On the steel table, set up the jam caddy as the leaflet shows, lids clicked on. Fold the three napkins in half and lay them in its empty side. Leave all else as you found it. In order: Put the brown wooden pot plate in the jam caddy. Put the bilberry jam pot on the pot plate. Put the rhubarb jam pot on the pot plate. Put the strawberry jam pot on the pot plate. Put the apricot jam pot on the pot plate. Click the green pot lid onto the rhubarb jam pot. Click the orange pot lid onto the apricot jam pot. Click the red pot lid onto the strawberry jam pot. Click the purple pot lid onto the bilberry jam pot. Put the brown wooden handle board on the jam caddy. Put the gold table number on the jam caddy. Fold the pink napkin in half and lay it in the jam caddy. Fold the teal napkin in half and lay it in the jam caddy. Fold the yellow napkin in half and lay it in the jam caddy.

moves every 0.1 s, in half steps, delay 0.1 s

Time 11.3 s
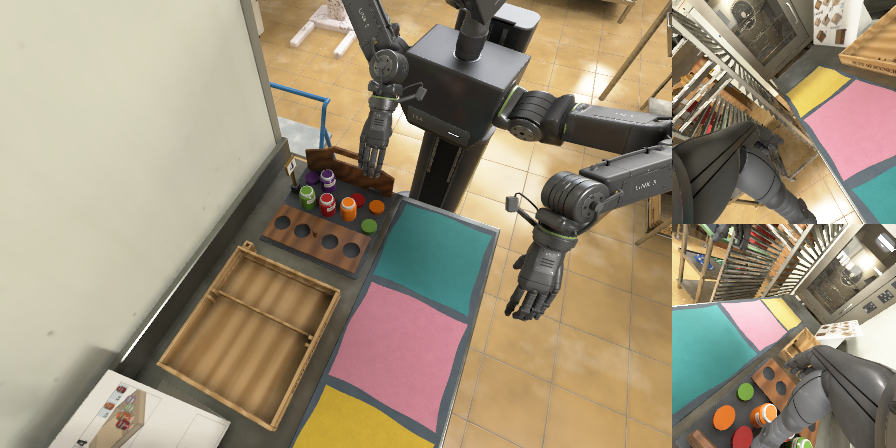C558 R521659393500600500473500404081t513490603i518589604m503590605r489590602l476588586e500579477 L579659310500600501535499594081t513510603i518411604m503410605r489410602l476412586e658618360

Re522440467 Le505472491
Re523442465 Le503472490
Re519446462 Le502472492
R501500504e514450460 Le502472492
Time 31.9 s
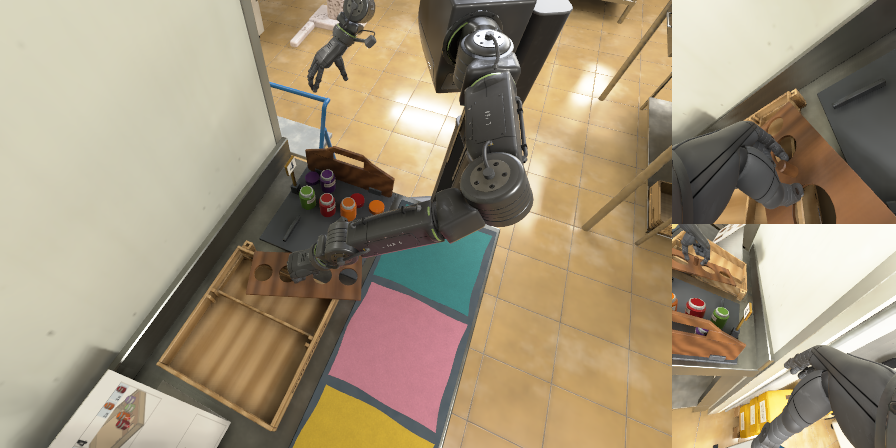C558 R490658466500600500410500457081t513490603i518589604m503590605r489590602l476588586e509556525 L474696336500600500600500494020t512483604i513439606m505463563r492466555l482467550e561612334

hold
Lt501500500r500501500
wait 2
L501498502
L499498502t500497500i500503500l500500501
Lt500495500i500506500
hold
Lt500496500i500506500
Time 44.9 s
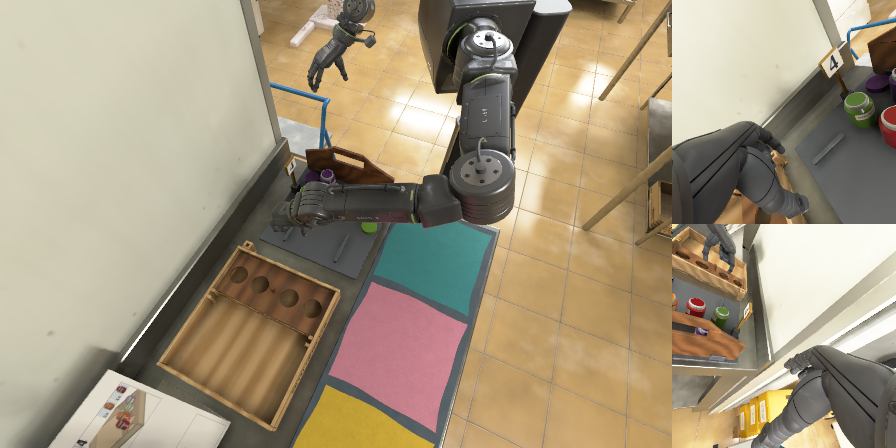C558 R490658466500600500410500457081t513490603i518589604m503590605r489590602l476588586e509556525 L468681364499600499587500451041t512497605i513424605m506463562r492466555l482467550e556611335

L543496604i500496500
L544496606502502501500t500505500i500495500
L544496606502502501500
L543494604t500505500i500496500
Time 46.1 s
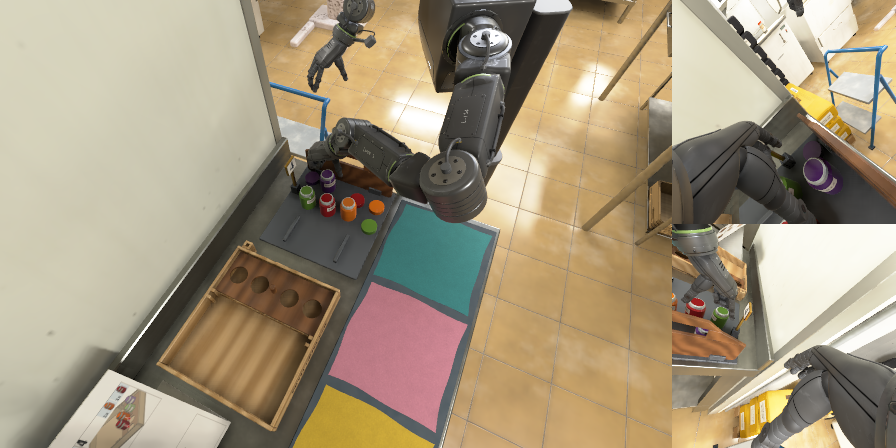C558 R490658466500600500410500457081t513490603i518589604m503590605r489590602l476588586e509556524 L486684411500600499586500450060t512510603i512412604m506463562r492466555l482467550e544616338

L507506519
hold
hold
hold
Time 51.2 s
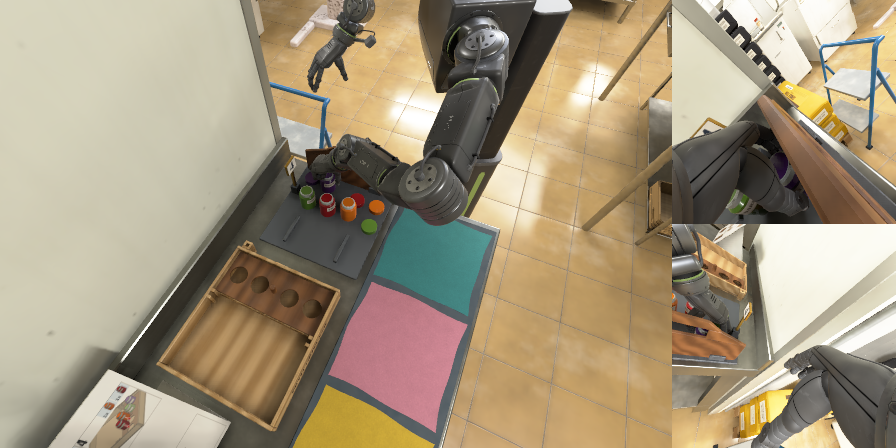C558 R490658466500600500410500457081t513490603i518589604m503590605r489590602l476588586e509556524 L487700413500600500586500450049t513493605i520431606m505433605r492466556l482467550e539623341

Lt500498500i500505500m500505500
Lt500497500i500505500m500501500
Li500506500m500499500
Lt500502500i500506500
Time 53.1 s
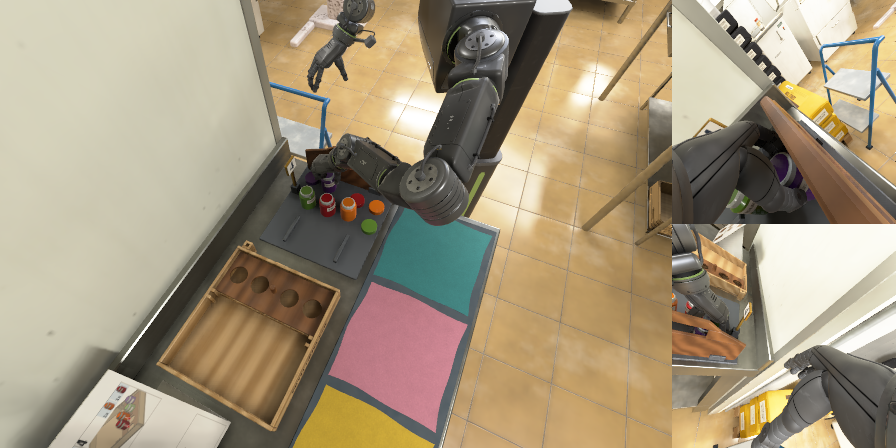C558 R490658466500600500410500457081t513490603i518589604m503590605r489590602l476588586e509556524 L486698413500600500586500450038t513490605i520439605m505439605r492466548l482466543e539622341

L502424501
L502410501r499499499l500499500
L499406498
L484420477500492500500
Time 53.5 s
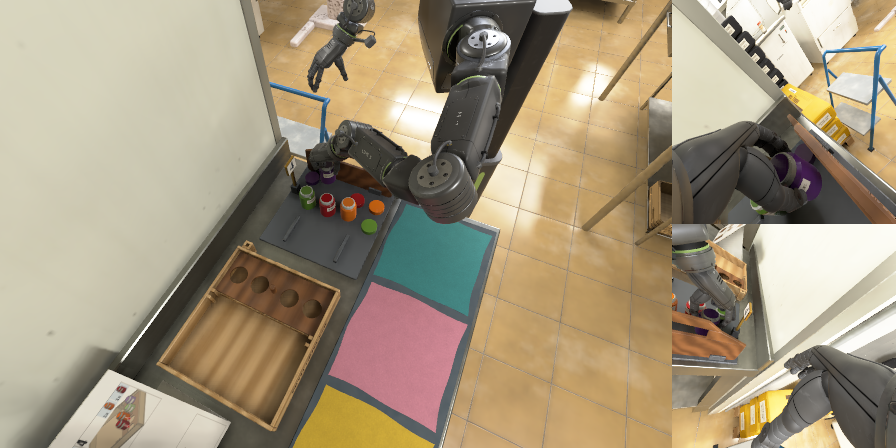C558 R490658466500600500410500457081t513490603i518589604m503590605r489590602l476588586e509556524 L486684412499600500586501450038t513490605i520439605m505439605r491465547l482465543e543616339

L467440455500484500500
L452466434500476500500
L445482424500472500500
L444492421498470499500
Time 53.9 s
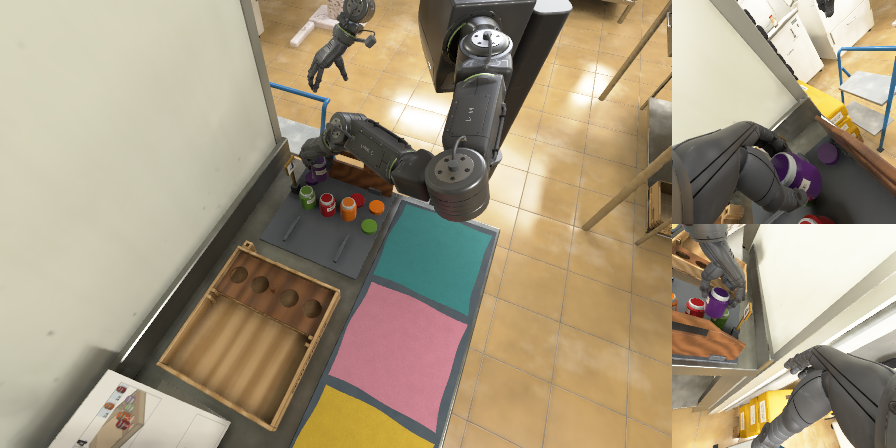C558 R490658466500600500410500457081t513490603i518589604m503590605r489590602l476588586e509556524 L480677404500600500591500458038t513490605i520439605m505439605r491465547l482465543e546613337

L442496421498468499500e503490497
L442496421500468500500e498490499
L442496419500468500500
L442496419499470502500
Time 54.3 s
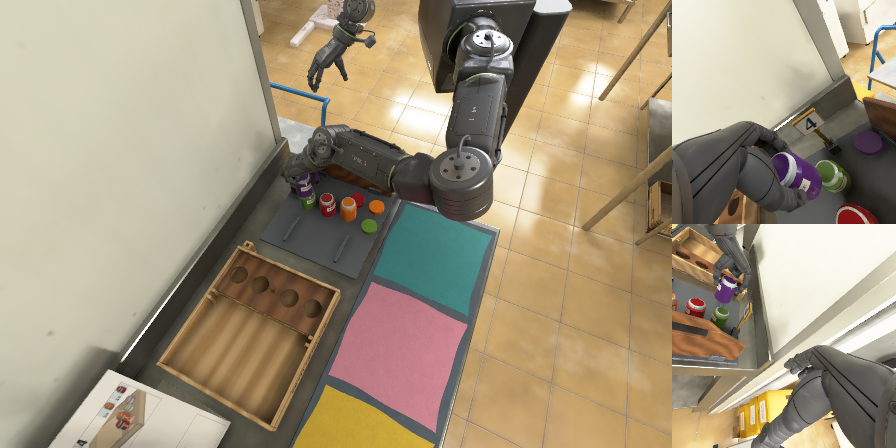C558 R490658466500600500410500457081t513490603i518589604m503590605r489590602l476588586e509556524 L469676389500600501598500478038t513490605i520439605m505439605r491465547l482465543e547611337

L440498418498470501500
L439500422498470501500
L439504424498470501500
L438508426499470502500
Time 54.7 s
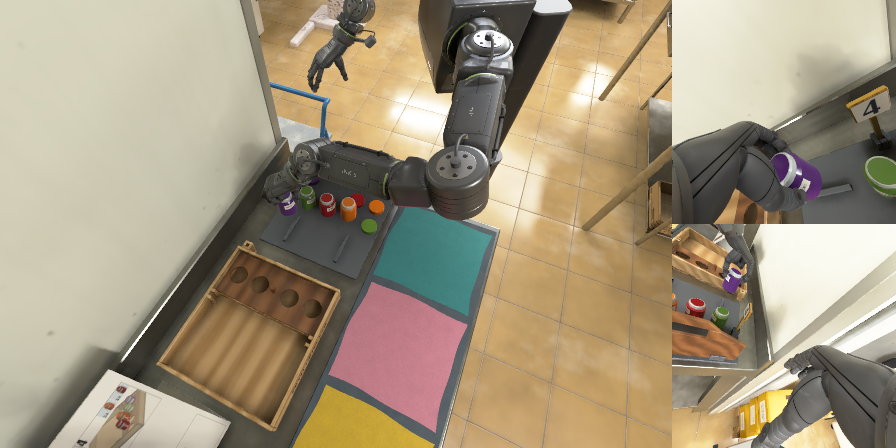C558 R490658466500600500410500457081t513490603i518589604m503590605r489590602l476588586e509556524 L458677375500600500600500495038t513490605i520439605m505439605r491465547l482465543e545612338

L436508425499470502500
L436508425500470500500
L436508425498470499500
L436510425498470501500e452502523
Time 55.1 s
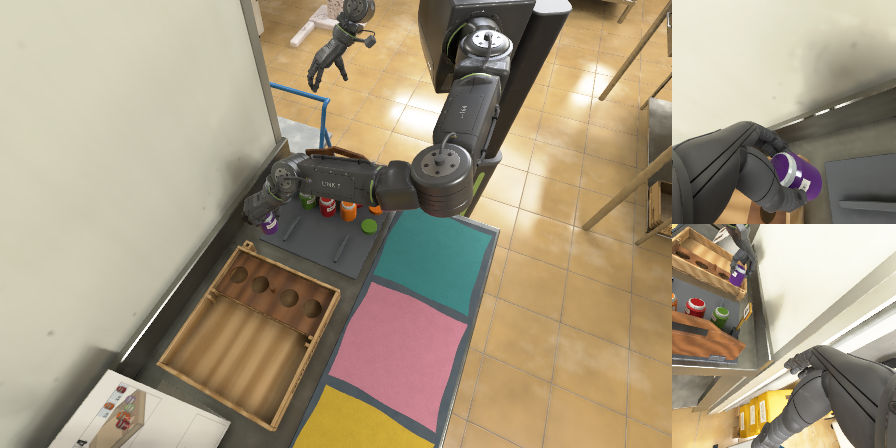C558 R490658466500600500410500457081t513490603i518589604m503590605r489590602l476588586e509556524 L447679361501600501599499513038t513490605i520439605m505439605r491465547l482465543e538613340

L436510425498470501500
L436512425498472501500
L440514426498474501500
L450522436498482501500
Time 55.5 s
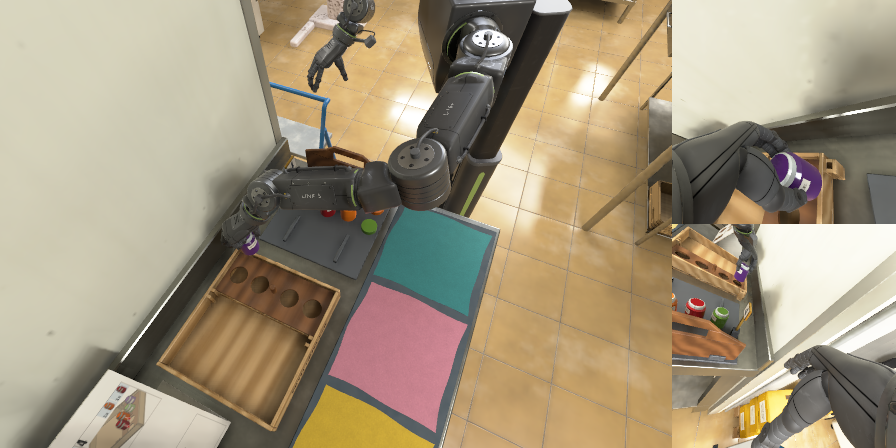C558 R490658466500600500410500457081t513490603i518589604m503590605r489590602l476588586e509556524 L436681348501600501596499529038t513490605i520439605m505439605r491465547l482465543e530614345

L461526449t500480497i498510498m501509498r500499499
L471526463
L482520474
L491512487
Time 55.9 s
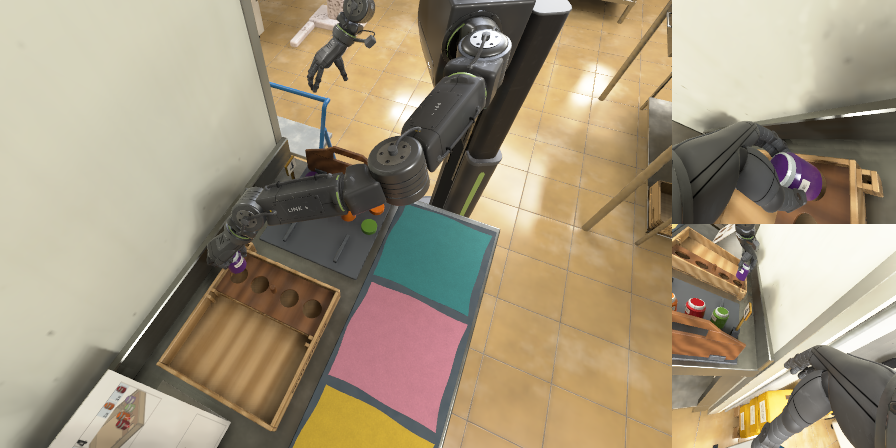C558 R490658466500600500410500457081t513490603i518589604m503590605r489590602l476588586e509556524 L430686340500600500594499533038t512490605i520439605m506439605r491464547l482465543e523617350

hold
hold
hold
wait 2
Lt502480497m499509497
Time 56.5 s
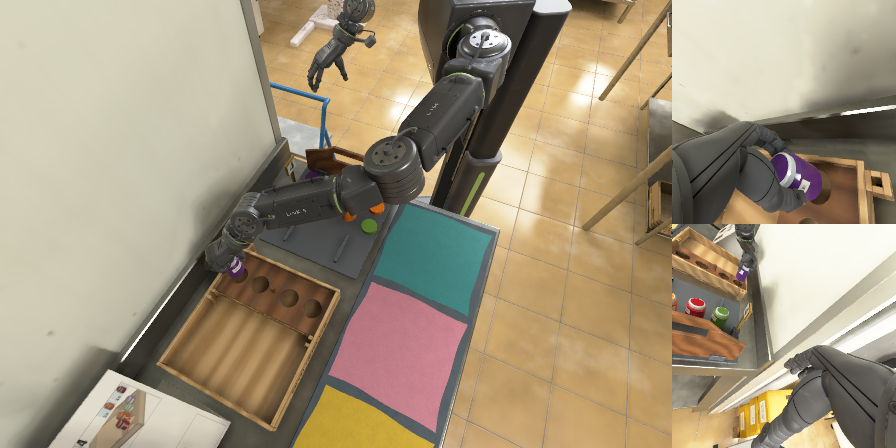C558 R490658466500600500410500457081t513490603i518589604m503590605r489590602l476588586e509556524 L429687339500600500594500533038t512490604i520439605m506439606r491464547l482465543e523618350

L503496505
hold
hold
hold
L503498503
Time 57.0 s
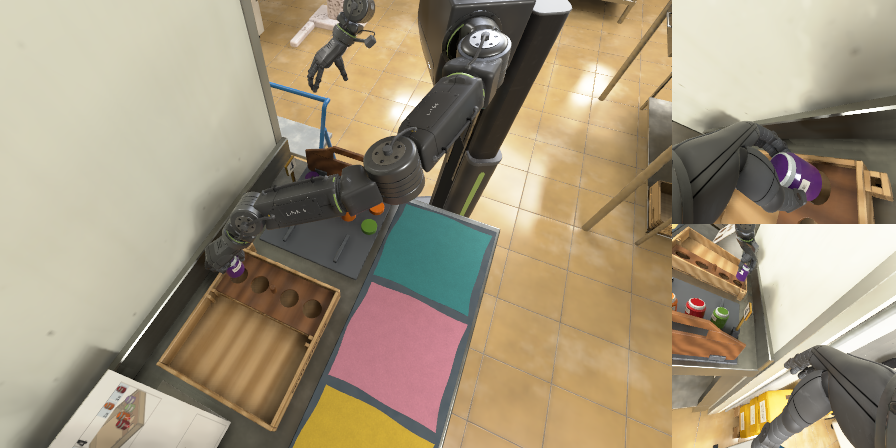C558 R490658466500600500410500457081t513490603i518589604m503590605r489590602l476588586e509556524 L429687339500600500594500533038t513490605i520439605m505439605r491464547l482465543e523618350

L503504503501500498500
L503510503
L503514503502500499500
L504516501502500499500
L504518501
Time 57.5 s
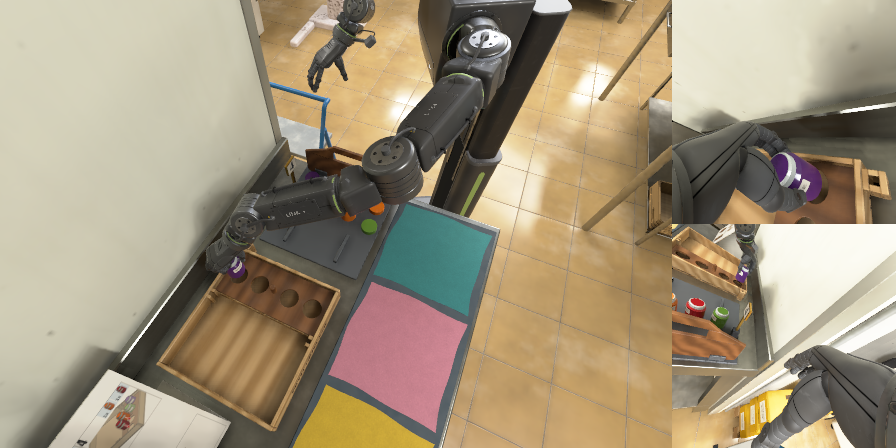C558 R490658466500600500410500457081t513490603i518589604m503590605r489590602l476588586e509556524 L429688339501600500594499533038t513490605i520439605m505439605r491464547l482465543e522619351

L503520503501500498500
L503520503
L503518503
L503514503
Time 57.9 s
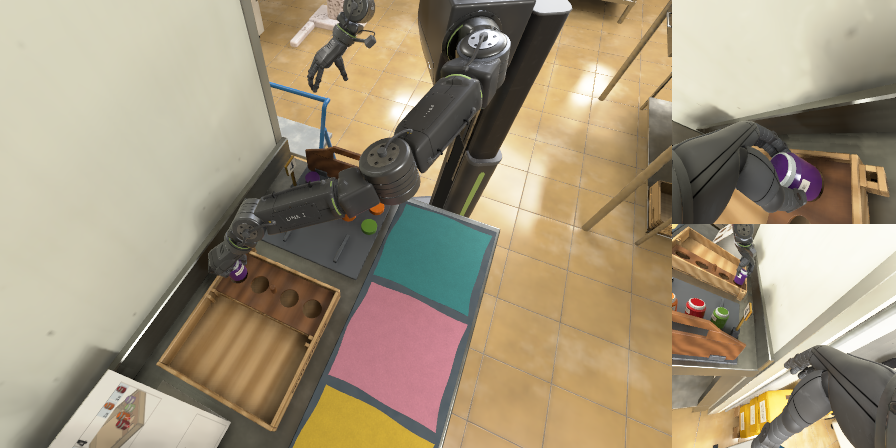C558 R490658466500600500410500457081t513490603i518589604m503590605r489590602l476588586e509556524 L429693339502600501594498533038t513490605i520439605m505439605r491464547l482465543e521622353

L503510503
L503506503
hold
hold
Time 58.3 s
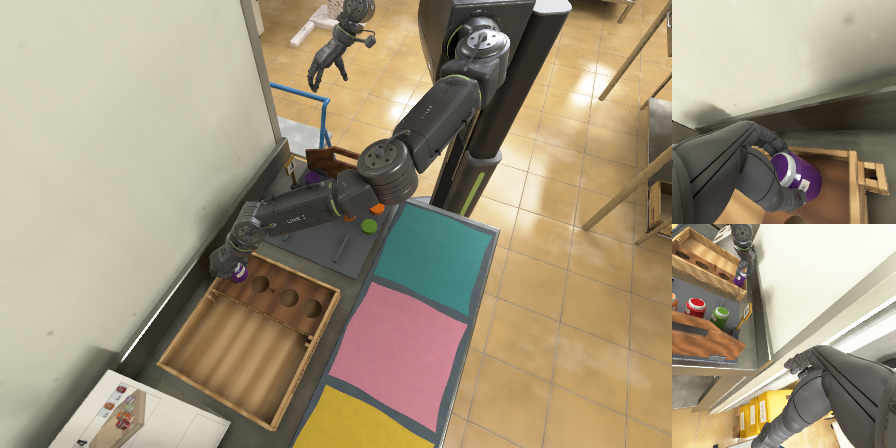C558 R490658466500600500410500457081t513490603i518589604m503590605r489590602l476588586e509556524 L429695339502600501594497533038t513490605i520439605m505439605r491464547l482465543e520623353

hold
hold
L503498503
L503502503
L503506505
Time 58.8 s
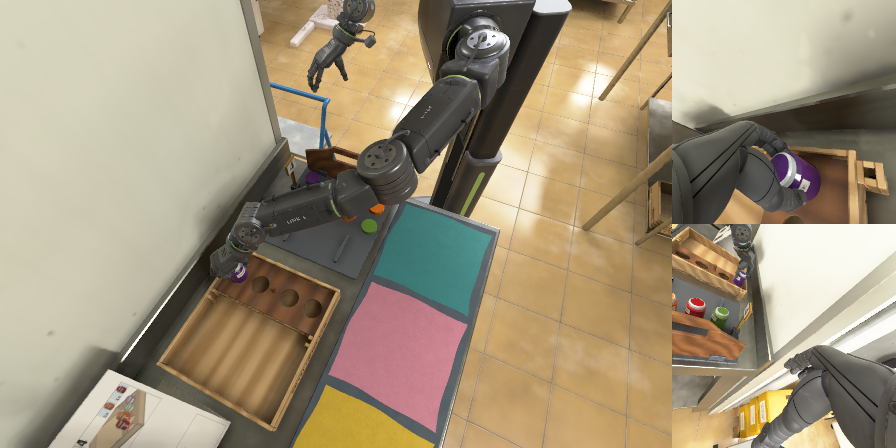C558 R490658466500600500410500457081t513490603i518589604m503590605r489590602l476588586e509556524 L429695339502600501594498533038t513490605i520439605m505439605r491464547l482465543e520623353

L503508505
L503510503
L503512503
L503512503
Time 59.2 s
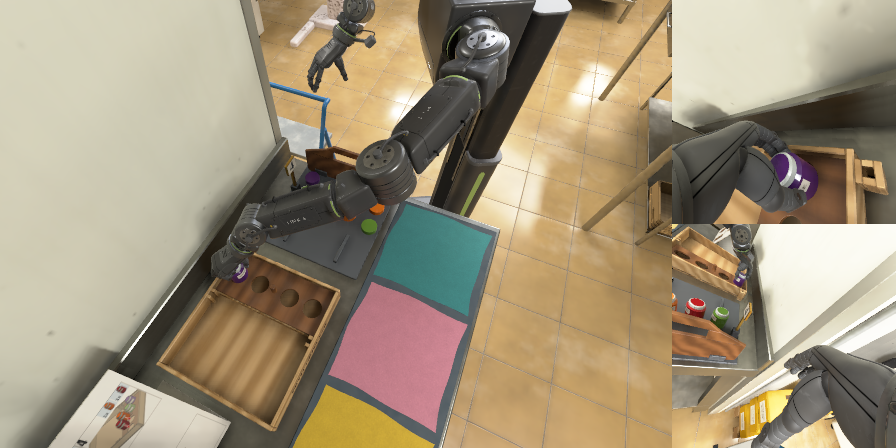C558 R490658466500600500410500457081t513490603i518589604m503590605r489590602l476588586e509556524 L429697339502600501594498533038t513490605i520439605m505439605r491464547l482465543e520624354

L503510503
L503506503
L503504503
hold
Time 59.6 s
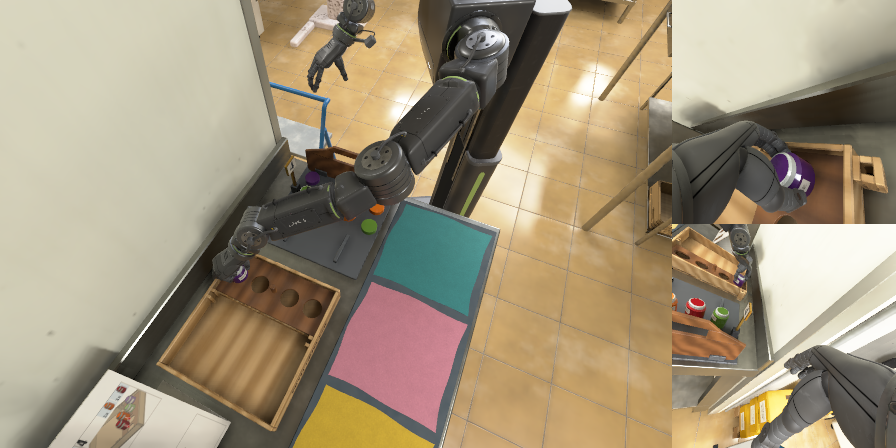C558 R490658466500600500410500457081t513490603i518589604m503590605r489590602l476588586e509556524 L429700339502600501594497533038t513490605i520439605m505439605r491464547l482465543e519626355

hold
hold
Lt502485499i499508499m500507498
L503498503t501495500i500503500m500502500
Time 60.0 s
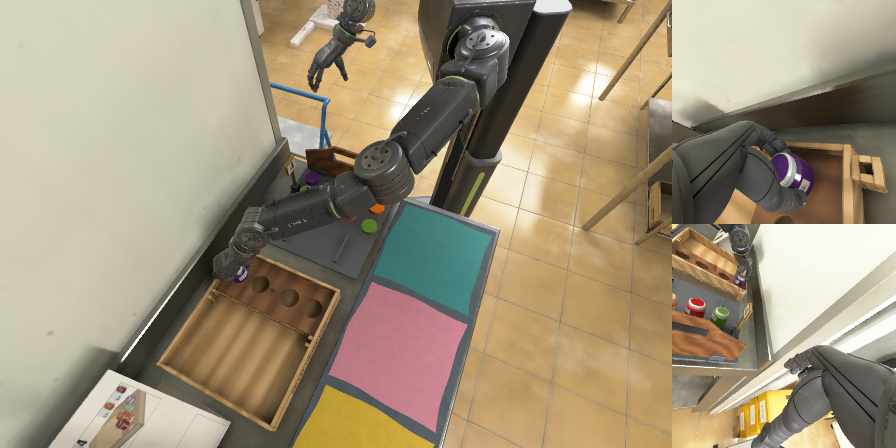C558 R490658466500600500410500457081t513490603i518589604m503590605r489590602l476588586e509556524 L429700339502600501594498533038t513490605i520439605m505439605r491464547l482465543e519626355

Lt500501500i500499500m500499500
Li500498500m500498500
Lt500501500i500498500m500498500
Lt500502500i500497500m500498500
L501496502t500505500i500493500m500493500r500501501l500500501
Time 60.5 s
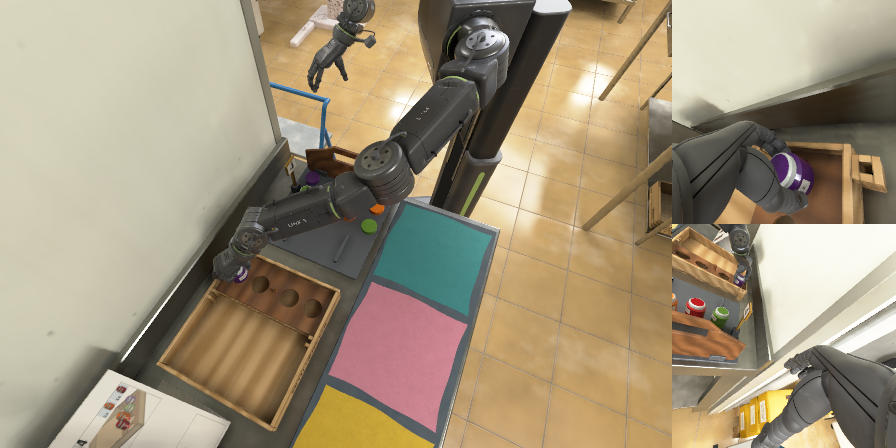C558 R490658466500600500410500457081t513490603i518589604m503590605r489590602l476588586e509556524 L429700339502600501594498533043t513493605i520437606m505437605r491464547l482465543e519626355

Li500491500m500491500l500501503
Lt500502500m500493500r500500504
Lt500498500i500494500r500501503l501502504
L503492503t500499500i501492500m500498500r500501506l501501503
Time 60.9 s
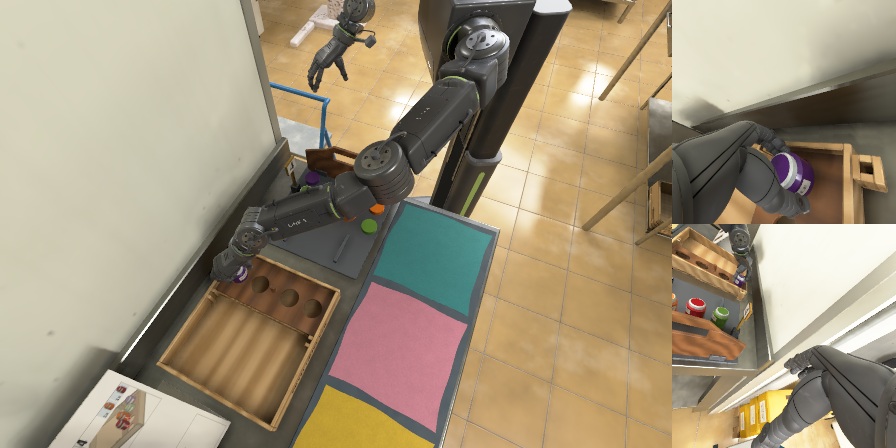C558 R490658466500600500410500457081t513490603i518589604m503590605r489590602l476588586e509556524 L429700339502600501594497533053t513496605i519432606m505428605r491465550l482466546e519626355

L505486506t500499500i501491499l500500502
L505470506t500501500i501490499m500498500r500500504l500500501e503476490
L505448506499500502500i501491499m500498500r500500502l500500501e509466482
L508430509497500503500t500502500i501493499m500497500
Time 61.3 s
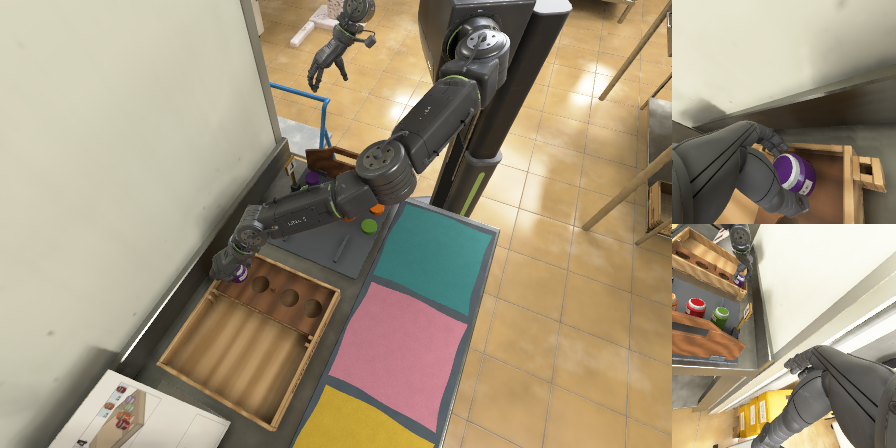C558 R490658466500600500410500457081t513490603i518589604m503590605r489590602l476588586e509556524 L429696340502600501594498533059t513496605i520423605m505426605r492466555l482467549e520622353

L516420517497500503500i500501500l501500501
L528430533
L541454553499500502500
L551478569
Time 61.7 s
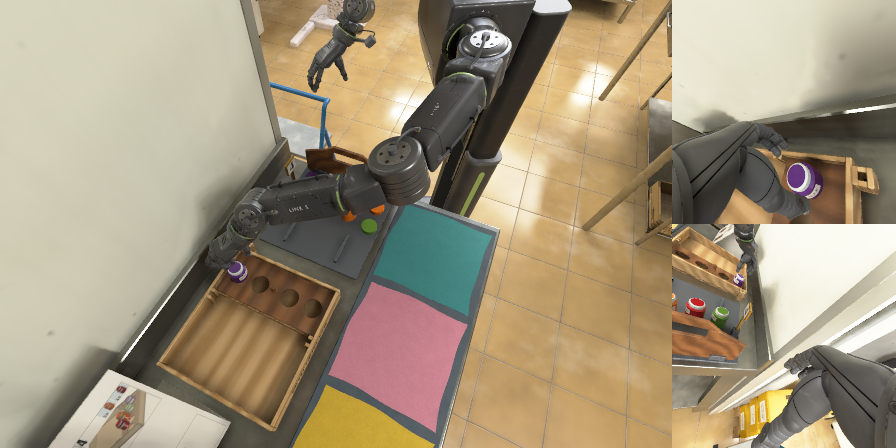C558 R490658466500600500410500457081t513490603i518589604m503590605r489590602l476588586e509556524 L432685343500600500594500533061t513497605i520423605m505424605r492466555l482467549e524617349

L556492579
L560498582
L560500582
L560502582
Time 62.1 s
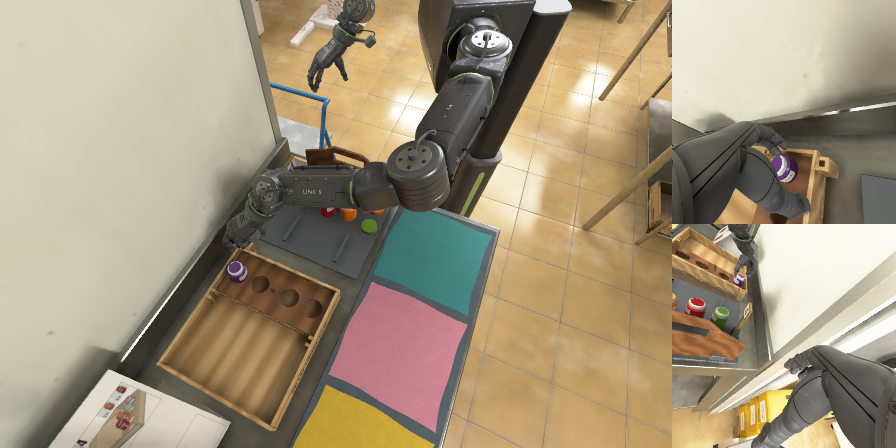C558 R490658466500600500410500457081t513490603i518589604m503590605r489590602l476588586e509556524 L442684357499600500594501533061t513497605i520424605m505424605r492466555l482467549e533615343

L560502582e515496492
L560502582
L558500581
L558502581
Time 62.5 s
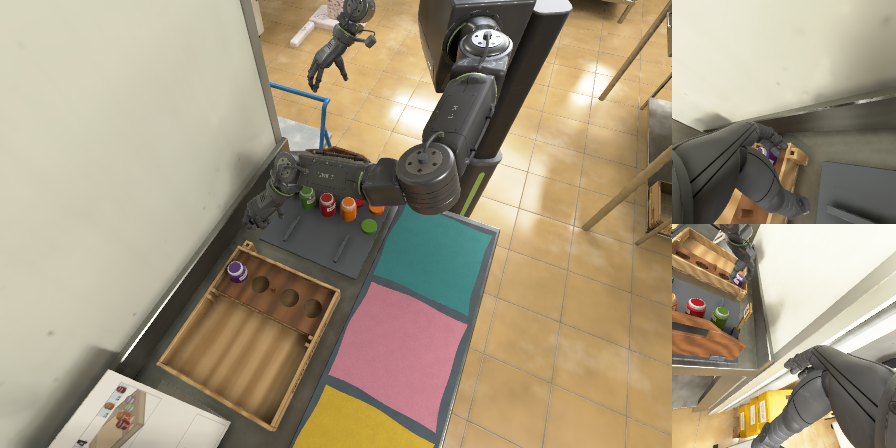C558 R490658466500600500410500457081t513490603i518589604m503590605r489590602l476588586e509556524 L452684371499600500594501533061t513497605i520424605m505424605r492466555l482467549e536614342

L558500581
L558500581t500501500
L558500579
L558502579
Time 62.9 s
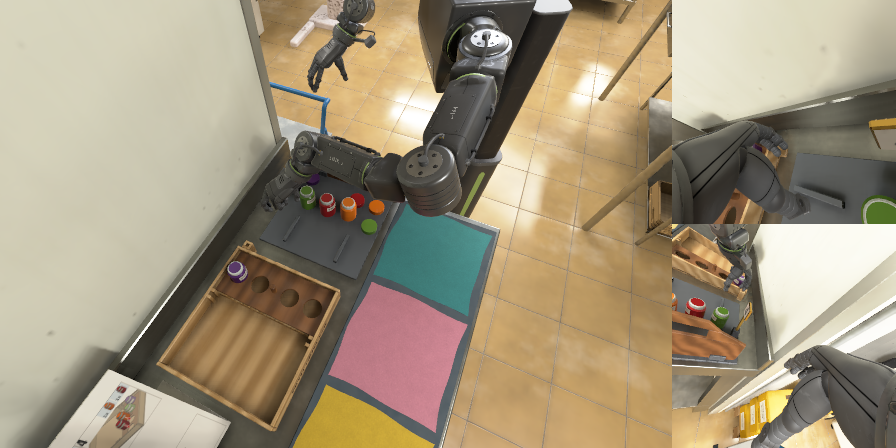C558 R490658466500600500410500457081t513490603i518589604m503590605r489590602l476588586e509556524 L461684384500600500594501534061t513498605i520424605m505424605r492466555l482467549e536616342

L556502579e478506512
L550516573
L540540557
L527560537t500499500
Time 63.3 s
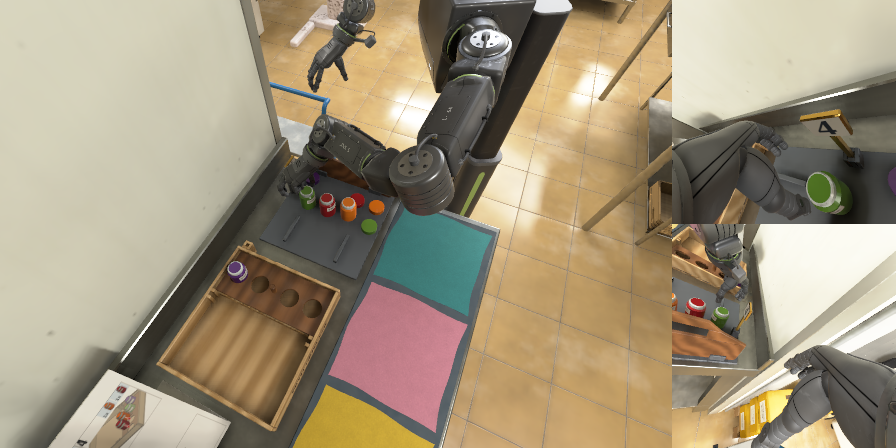C558 R490658467500600500410500457081t513490603i518589604m503590605r489590602l476588586e509556524 L470687396500600500594500533061t513498605i520424605m505424605r492466555l482467549e532618344

L515566519
L508558509
L503544503
L503530503
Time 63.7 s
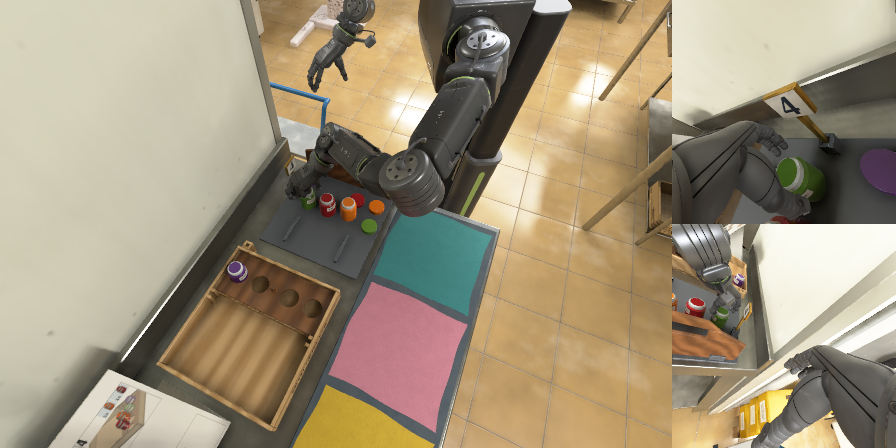C558 R490658466500600500410500457081t513490603i518589604m503590605r489590602l476588586e509556524 L471697398500600500594500533061t513497605i520424605m505424605r492466555l482467549e530622346

hold
hold
hold
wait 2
L502498501
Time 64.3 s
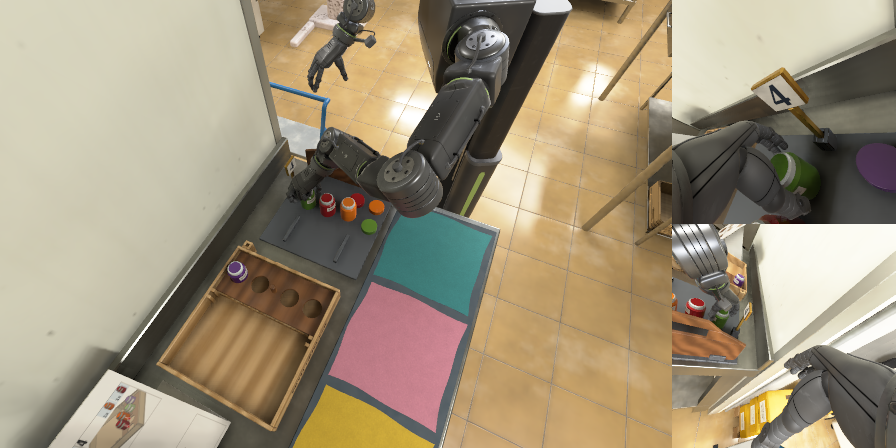C558 R490658466500600500410500457081t513490603i518589604m503590605r489590602l476588586e509556524 L472700398500600500594500533061t513497605i520424605m505424605r492466555l482467549e530624347

L500498500
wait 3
Lt500498500i500504501m500503500
Lt500496500i500507501m500505500
Li500506500
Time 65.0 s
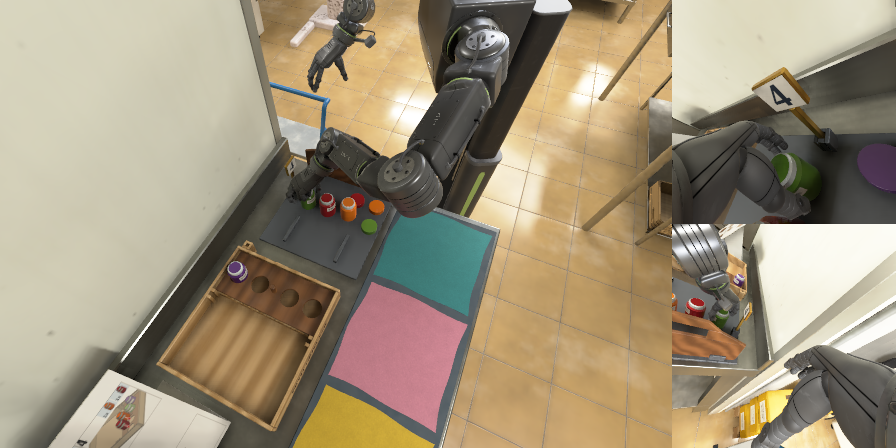C558 R490658466500600500410500457081t513490603i518589604m503590605r489590602l476588586e509556524 L471700398500600500594500533058t513496605i520425605m505425605r492466555l482467549e530624347

Lt500496500m500505500
Lt500496500i500504500m500505500
Lt500496500i500505500m500505500
Lt500496500i500505500m500505500
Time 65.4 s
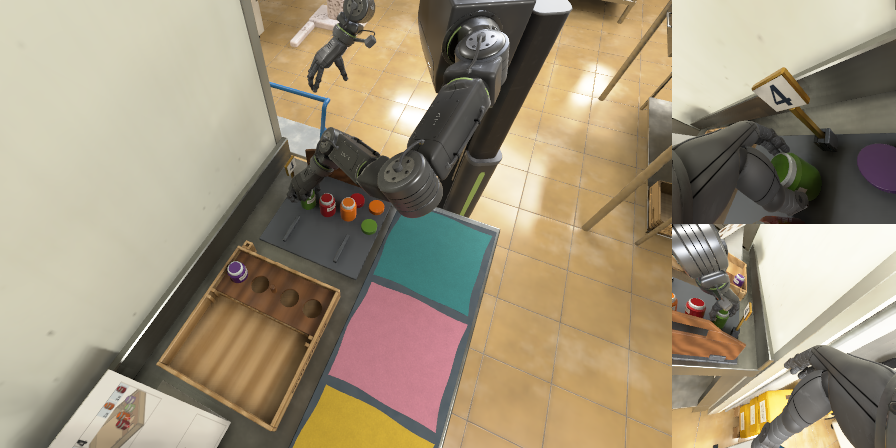C558 R490658466500600500410500457081t513490603i518589604m503590605r489590602l476588586e509556524 L471700398500600500594500533048t513492605i520432605m505432605r492466555l482467549e530624347

Lt500501500i500505500m500505500
Li500505500m500505500
Li500505500m500505500
Li500506500m500499500
